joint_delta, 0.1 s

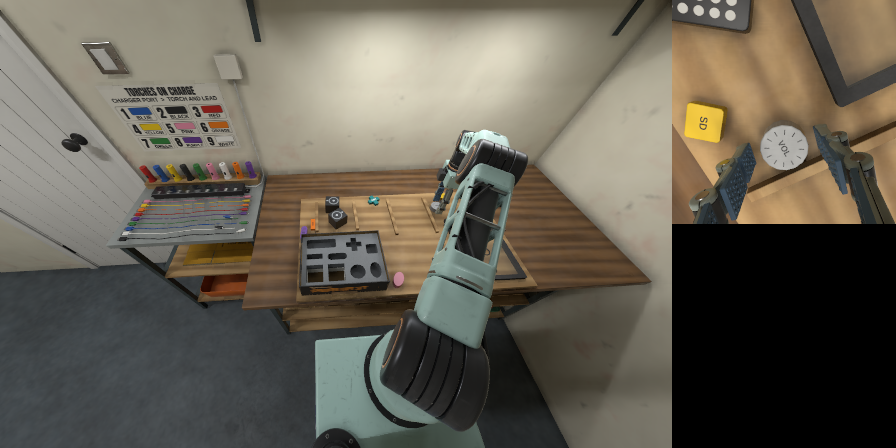R joints 33 71 7 46 -7 64 -105, 617 -344 48, 0 0 -100, -98 21 0, 64. Torso joints 393. Base. Camera -4 130 724, 62 -4 -78, -7 -100 0

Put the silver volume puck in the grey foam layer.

R500500500500500500500474 B500500500
